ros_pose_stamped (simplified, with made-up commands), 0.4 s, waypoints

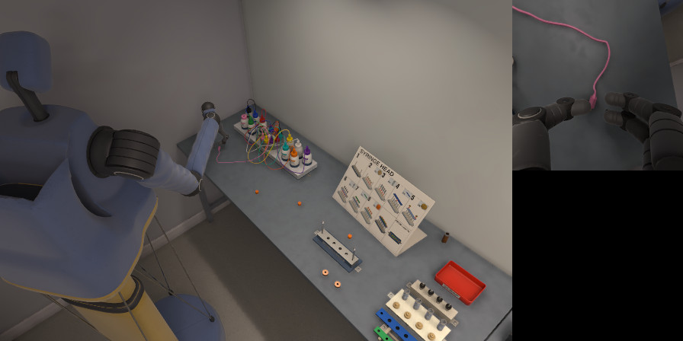R 892 -98 48, 0 1 -100, -42 91 1, 19, tips 0 -22 158, 15 20 160, -15 21 160. Base. Camera -585 -845 1402, 67 24 -70, 23 -97 -10
pose: {position: {x: 0.8920, y: -0.0983, z: 0.0482}, orientation: {x: -0.215, y: 0.977, z: 0.004, w: 0.002}}
gripper: {position: 0.0193}
thumb: {thumb_x: 0.0000, thumb_y: -0.0217, thumb_z: 0.1583}
index: {index_x: 0.0152, index_y: 0.0196, index_z: 0.1602}
middle: {middle_x: -0.0152, middle_y: 0.0205, middle_z: 0.1602}
base: {forward: 0.0000, left: 0.0000, turn_left: 0.000}

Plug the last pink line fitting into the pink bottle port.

pose: {position: {x: 0.8922, y: -0.1040, z: 0.0472}, orientation: {x: -0.112, y: 0.994, z: 0.002, w: 0.000}}
gripper: {position: 0.0195}
thumb: {thumb_x: 0.0000, thumb_y: -0.0223, thumb_z: 0.1584}
index: {index_x: 0.0152, index_y: 0.0198, index_z: 0.1601}
middle: {middle_x: -0.0152, middle_y: 0.0210, middle_z: 0.1603}
base: {forward: 0.0001, left: 0.0000, turn_left: 0.000}
